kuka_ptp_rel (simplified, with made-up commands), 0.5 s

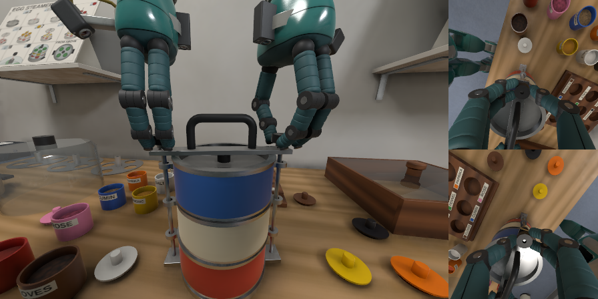R joints 100 41 -66 101 100 -98 -131, 407 -31 200, 0 0 -100, -84 -55 0, 17, tips 0 -17 146, 12 17 147, -12 16 146. L joints 98 58 -66 115 -75 95 99, 378 123 200, -1 1 -100, 94 33 0, 17, tips 0 18 146, 12 -16 147, -12 -18 147. Torso joints 483. Base. Head 9 14. Camera 201 14 229, 96 14 -25, 15 -99 0

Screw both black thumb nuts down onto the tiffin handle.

R: PTP_REL {A1 2.46, A2 1.12, A3 -3.35, A4 0.09, A5 1.86, A6 2.27, A7 56.28}
R: GRIP(1.0)
R: SET_thumb({thumb_x 0.0, thumb_y 2.2, thumb_z -1.6})
R: SET_index({index_x 0.0, index_y -2.1, index_z -0.5})
R: SET_middle({middle_x 0.0, middle_y -2.0, middle_z -1.6})
L: PTP_REL {A1 -3.70, A2 -1.56, A3 4.90, A4 0.17, A5 -1.75, A6 3.15, A7 -56.75}
L: GRIP(0.7)
L: SET_thumb({thumb_x 0.0, thumb_y -6.0, thumb_z -2.6})
L: SET_index({index_x 0.0, index_y 4.4, index_z -1.7})
L: SET_middle({middle_x 0.0, middle_y 4.0, middle_z -1.4})
